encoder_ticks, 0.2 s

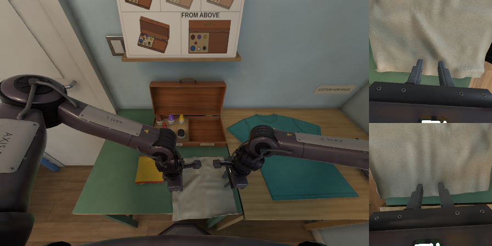R joints 82 58 -106 124 -66 -13 60, 342 -179 827, -1 14 -99, 100 5 -1, 30. L joints 96 20 -121 118 -54 -9 96, 335 20 827, 0 -14 -99, -100 -4 0, 30. Torso joints 723. Base. Head 0 48. Camera 135 -2 1433, 67 0 -75, 0 -100 0
2977,2713,839,3462,1299,1903,2726,30,3143,2272,674,3386,1437,1951,3138,30,723,0,0,2048,2048,2594

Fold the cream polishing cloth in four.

2959,2709,832,3446,1319,1889,2708,30,3124,2267,664,3373,1449,1935,3126,30,724,0,0,2048,2048,2594
